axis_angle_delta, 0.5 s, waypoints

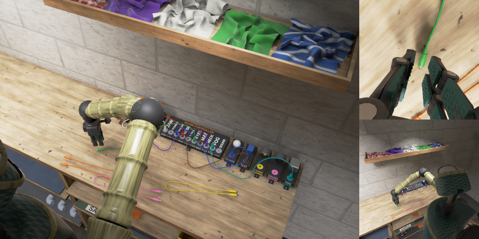R 734 189 915, 1 0 -100, -91 -42 -1, 22. Camera -117 -545 2249, 63 22 -75, 33 -95 0

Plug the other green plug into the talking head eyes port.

position: 0.0 -2.0 -5.9; rotation: 0.01 0.01 1.00 1.5
